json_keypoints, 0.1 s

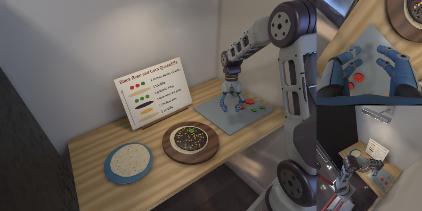R 702 -209 105, -17 11 -98, 78 62 -7, 36, tips 18 -26 147, 18 26 146, -18 26 147, -18 -26 147. Camera 261 474 698, 71 -42 -57, -58 -80 -14
{"arm": {"points": [722.3, -222.3, 222.4, 680.0, -226.2, 106.7, 723.6, -191.8, 103.1], "thumb": [18.3, -25.8, 146.6], "index": [18.4, 25.8, 146.3], "middle": [-18.4, 26.2, 146.7], "ring": [-18.4, -26.1, 146.6]}}

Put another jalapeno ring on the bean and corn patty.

{"arm": {"points": [706.9, -269.1, 222.9, 665.2, -278.4, 107.4, 708.4, -243.9, 102.3], "thumb": [18.3, -25.9, 146.6], "index": [18.4, 25.6, 146.3], "middle": [-18.4, 26.2, 146.8], "ring": [-18.4, -26.4, 146.7]}}
